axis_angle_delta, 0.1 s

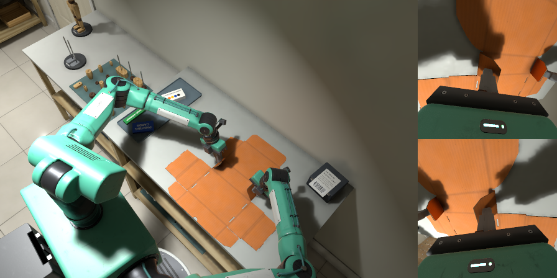R 632 -59 53, -5 33 -94, 13 -93 -33, 0. L 606 148 54, 5 -33 -94, 12 -93 34, 0. Base. Camera 88 -427 1380, 35 43 -83, 78 -62 0

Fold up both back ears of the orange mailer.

right position: -0.4 2.3 -1.5; rotation: 0.88 -0.28 -0.38 0.1
left position: 0.4 -2.3 -1.5; rotation: -0.58 -0.70 0.41 0.1
base: 0.0 0.0 0.0
